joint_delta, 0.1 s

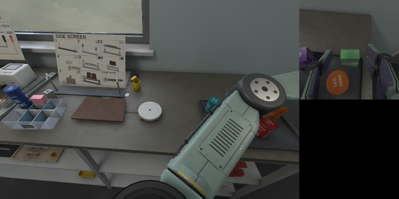R joints 40 107 102 57 121 96 -96, 669 -594 144, 78 6 -62, 7 -100 -1, 68. Torso joints 557. Base. Head 0 44. Camera 238 0 510, 72 0 -69, 0 -100 0

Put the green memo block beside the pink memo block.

R501499500497504493502500 B500500500
